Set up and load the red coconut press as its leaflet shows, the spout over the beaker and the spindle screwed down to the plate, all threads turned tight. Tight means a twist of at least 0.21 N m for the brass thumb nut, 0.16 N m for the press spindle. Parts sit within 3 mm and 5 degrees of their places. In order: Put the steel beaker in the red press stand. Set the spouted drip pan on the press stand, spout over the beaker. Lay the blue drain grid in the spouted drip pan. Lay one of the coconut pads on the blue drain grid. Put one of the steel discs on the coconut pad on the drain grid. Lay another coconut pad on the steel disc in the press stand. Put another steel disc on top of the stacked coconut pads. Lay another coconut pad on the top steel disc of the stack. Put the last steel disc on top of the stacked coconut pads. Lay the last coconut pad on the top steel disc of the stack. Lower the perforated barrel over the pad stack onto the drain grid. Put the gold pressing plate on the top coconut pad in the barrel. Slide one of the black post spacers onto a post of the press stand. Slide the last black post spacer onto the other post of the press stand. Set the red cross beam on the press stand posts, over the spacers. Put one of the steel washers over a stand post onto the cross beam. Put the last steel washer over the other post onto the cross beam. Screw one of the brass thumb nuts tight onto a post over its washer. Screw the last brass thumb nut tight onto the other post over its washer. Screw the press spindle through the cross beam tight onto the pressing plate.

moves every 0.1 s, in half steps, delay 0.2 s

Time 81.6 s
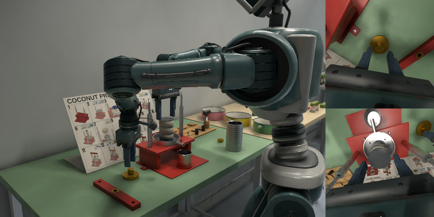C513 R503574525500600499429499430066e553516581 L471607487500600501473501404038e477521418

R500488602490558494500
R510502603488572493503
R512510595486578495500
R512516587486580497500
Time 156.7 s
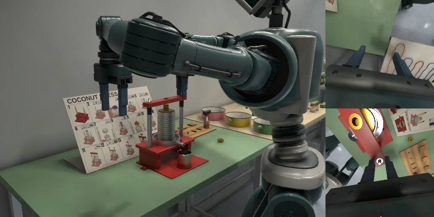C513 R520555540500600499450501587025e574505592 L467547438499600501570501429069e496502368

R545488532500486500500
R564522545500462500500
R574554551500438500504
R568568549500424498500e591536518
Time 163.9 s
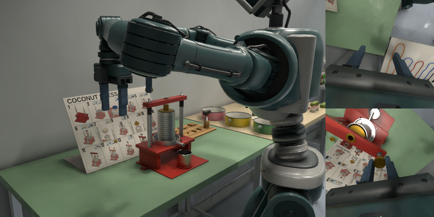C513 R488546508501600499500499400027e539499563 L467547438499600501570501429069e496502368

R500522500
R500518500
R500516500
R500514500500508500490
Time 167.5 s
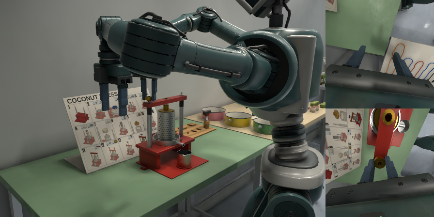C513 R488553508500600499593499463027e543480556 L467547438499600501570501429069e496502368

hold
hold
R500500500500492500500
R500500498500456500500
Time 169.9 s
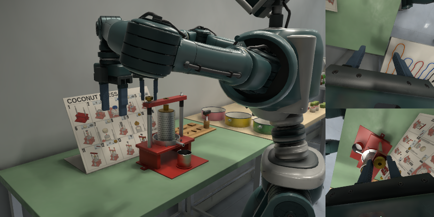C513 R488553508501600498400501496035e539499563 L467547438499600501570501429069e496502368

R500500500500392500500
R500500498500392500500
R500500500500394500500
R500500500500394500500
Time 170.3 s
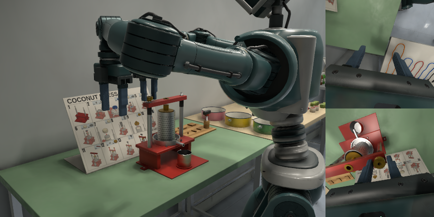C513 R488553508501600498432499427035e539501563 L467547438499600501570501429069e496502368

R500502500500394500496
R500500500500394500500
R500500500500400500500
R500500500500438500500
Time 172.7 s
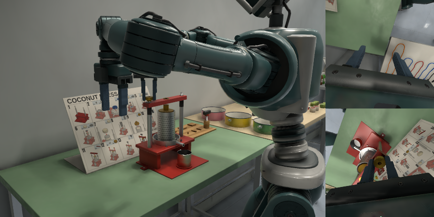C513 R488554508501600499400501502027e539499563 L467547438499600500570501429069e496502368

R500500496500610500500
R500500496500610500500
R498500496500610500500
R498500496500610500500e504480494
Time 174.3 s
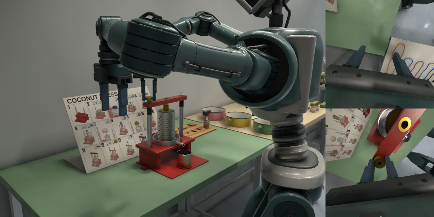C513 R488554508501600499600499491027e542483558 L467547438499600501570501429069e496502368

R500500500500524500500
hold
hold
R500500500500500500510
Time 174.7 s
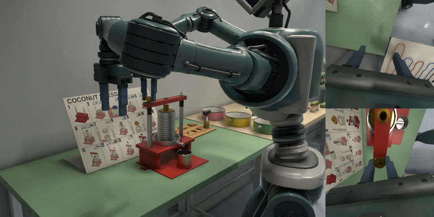C513 R488554508500600498588499453027e543480555 L467547438499600501570501429069e496502368

R500500500500500500508
hold
hold
R500500500500492500500
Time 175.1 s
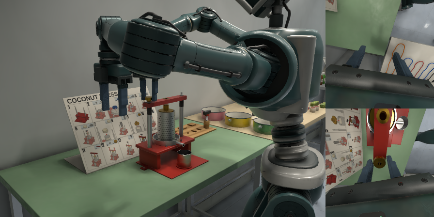C513 R488554508500600498588499453035e543480555 L467547438499600501570501429069e496502368

R500500500500456500500
R500500500500418500500
R500500500500396500500
R500500500500392500500
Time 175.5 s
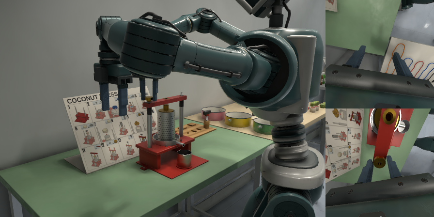C513 R488554508500600499596499473035e543481556 L467547438499600501570501429069e496502368

R500500500500394500500
R500500500500394500500
R500500500500392500500
R500500500500394500500
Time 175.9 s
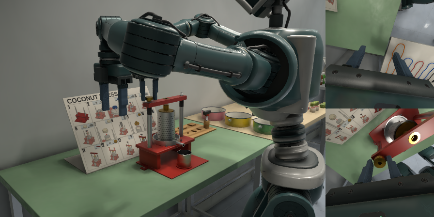C513 R488554508501600499587500549035e542486559 L467547438499600501570501429069e496502368

R500500500500394500500
R500502500500392502500
R500500500500394502500e498514506
R500500500500394500500
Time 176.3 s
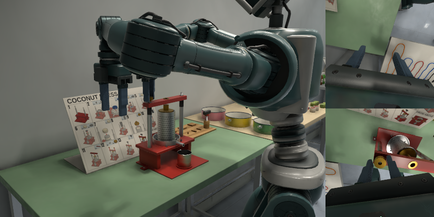C513 R488554508501600499527501596035e541491561 L467547438499600501570501429069e496502368

R500500500500396500500
R500500500500394500500
R500500500500392500500
R500500498500394500500
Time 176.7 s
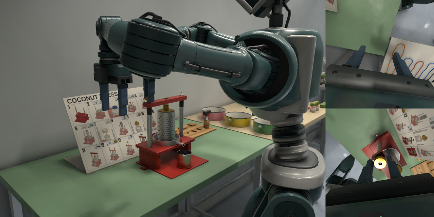C513 R488554508500600499451501587035e540494562 L467547438499600501570501429069e496502368

R500502498500394500500
R500500500500392500500e498506500
R500500500500394500500
R500498500500394500500
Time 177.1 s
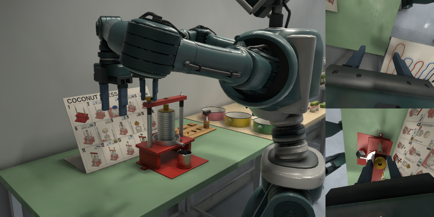C513 R488554508501600499404501527035e539498563 L467547438499600501570501429069e496502368

R500500500500394500500
R500500500500396500500
R500502500500394500500
R500500500500392500500
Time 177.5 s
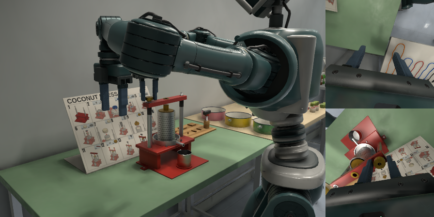C513 R488554508501600499413500452035e539500563 L467547438499600501570501429069e496502368

R500500500500392500500
R500500500500392500496
R500500500500394500500
R500500500500402500500
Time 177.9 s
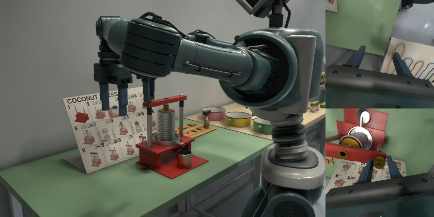C513 R488554508501600498473499404035e539503563 L467547438499600501570501429069e496502368

R500502498500436500500
hold
hold
R500498500500500500487
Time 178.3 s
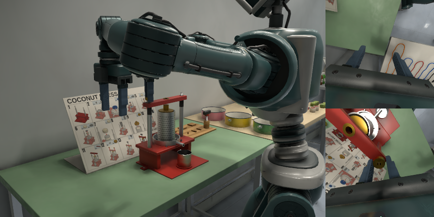C513 R488554508501600498530498405031e538505563 L467547438499600501570501429069e496502368

hold
hold
hold
R500500496500508500500
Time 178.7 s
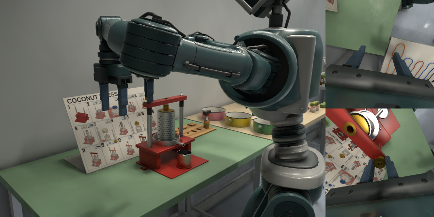C513 R488554508501600499530499405027e538505563 L467547438499600501570501429069e496502368

R500500496500544500500e502492500
R500500498500584500500
R500500498500602500500
R500500496500608500500
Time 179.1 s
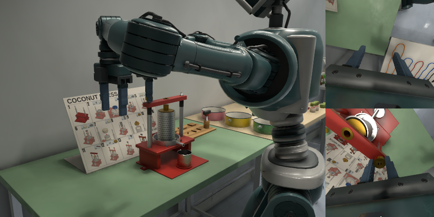C513 R488554508501600499509499400027e538505563 L467547438499600500570501429069e496502368

R500500496500608500500e502484498
R500500496500608500500
R500500496500608500500
R500500496500608500500
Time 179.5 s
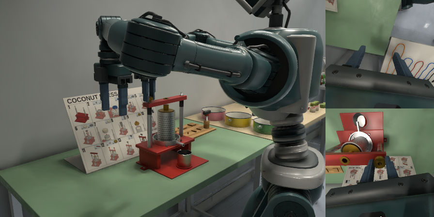C513 R488554508501600499437500423027e539502563 L467547438499600500570501429069e496502368

R500500496500608500500
R500500496500610500500
R500500496500608500500e504480496
R500500496500608500500
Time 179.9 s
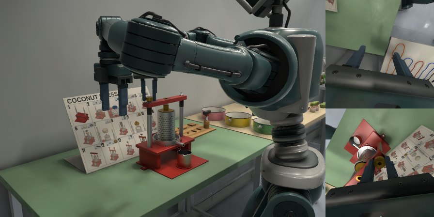C513 R488554508501600499401501490027e539500563 L467547438499600500570501429069e496502368

R500500496500608500500
R500500496498608500500
R500500496500608500500
R498500496500608500500
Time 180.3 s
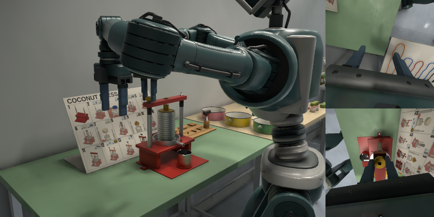C513 R488554508501600499423501564027e540496562 L467547438499600501570501429069e496502368

R498500498500608500500
R498500498500608502500
R498500498500608502500e504478494
R498500498500608500500
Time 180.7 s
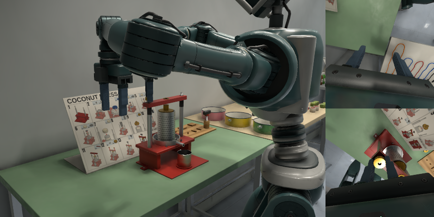C513 R488554508501600499490501600027e540494562 L467547438499600501570501429069e496502368

R498500498500610500500
R498500498500610500500
R500500498500608500500e506474490
R500500500500608500500
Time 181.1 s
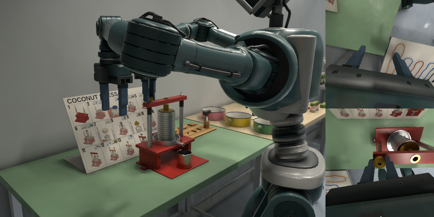C513 R488554508501600499564501577027e541490560 L467547438499600501570501429069e496502368

R500500500500608500500
R500500500500606500500
R500500500500606500500
R500500500500600500500
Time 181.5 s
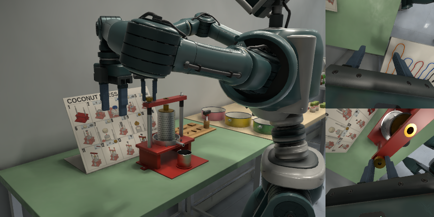C513 R488554508501600498600500509027e542485558 L467547438499600501570501429069e496502368

R500500500500564500500
hold
hold
R500500500500500500500
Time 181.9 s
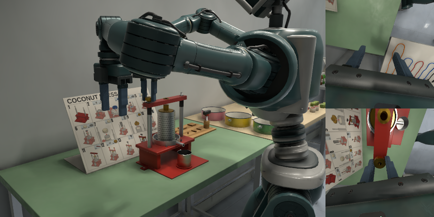C513 R488554508500600498589499454027e543481556 L467547438499600501570501429069e496502368

R500500500500500500510
R500500500500500500508
hold
hold
R500500500500492500500
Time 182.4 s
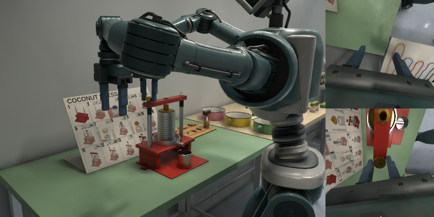C513 R488554508500600498588499453035e543481556 L467547438499600501570501429069e496502368

R500500500500456500500
R500500500500418500500
R500500500500398500500
R500500500500394500500
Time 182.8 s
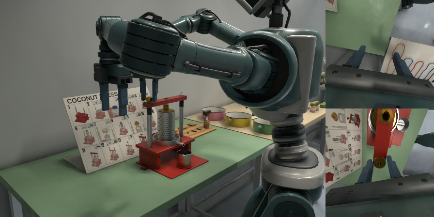C513 R488554508501600498594499465035e543482557 L467547438499600501570501429069e496502368

R500500500500394500500
R500500500500394500500
R500500500500394500500e498514506
R500500500500394502500
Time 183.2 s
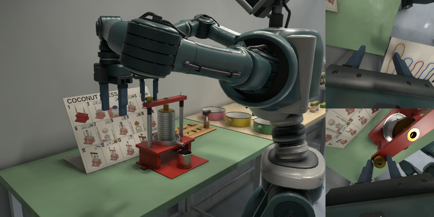C513 R488554508501600498592500540035e541487559 L467547438499600501570501429069e496502368

R500500500500394502500
R500500500500394500500
R500500500500394500500
R500500500500394500500
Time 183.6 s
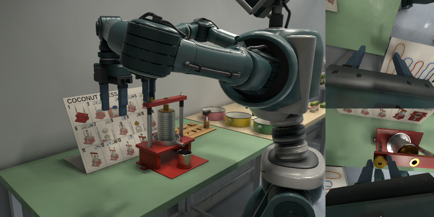C513 R488554508500600499536501593035e541491561 L467547438499600501570501429069e496502368

R500500500500392500500
R500500500500394500500
R500500500500394500500
R500500498500394500500
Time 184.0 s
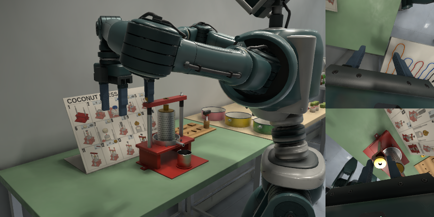C513 R488554508501600499460502592035e540495562 L467547438499600501570501429069e496502368

R500500498500394500500e498510502
R500502500500394500500
R500502500500394500500
R500500500500392500500
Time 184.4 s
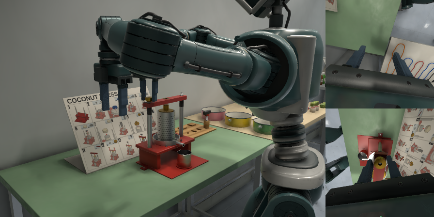C513 R488554508501600499407501537035e539498563 L467547438499600501570501429069e496502368

R500500500500394500500
R500500500500392500500
R500500500500392500500
R500500500500394500500
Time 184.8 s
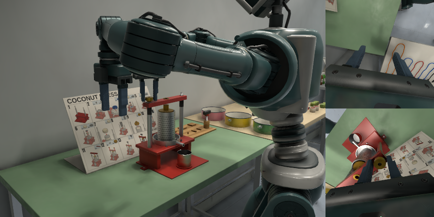C513 R488554508501600499408500460035e539501563 L467547438499600501570501429069e496502368

R500500500500394500500e500502500
R500500500500394500496
R500500500500394500500
R500500500500402500500
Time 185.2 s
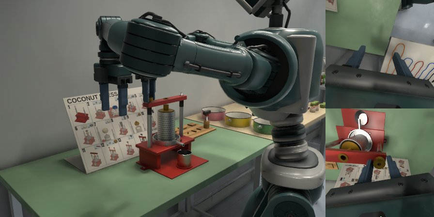C513 R488554508501600499464499407035e539503563 L467547438499600501570501429069e496502368

R500500500500436500500
R500500500500476500500
R500500500500496500500
R500500500500500500487
